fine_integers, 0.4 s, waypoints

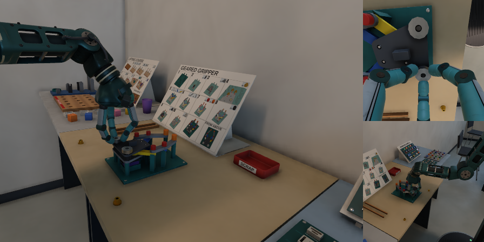R 502 -5 85, 0 -1 -100, -70 72 -1, 20, tips 0 -19 152, 16 9 152, -16 9 151. Base. Camera 203 -489 318, 73 61 -31, 66 -75 7
50187,-492,8542,11843,-29091,127,2031,0,-1895,15226,1568,905,15221,-1585,915,15145,0,0,0

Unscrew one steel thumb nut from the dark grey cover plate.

50199,-496,8636,20461,-23995,242,537,0,-346,14493,-318,-229,14100,17,-86,14244,-11,0,1
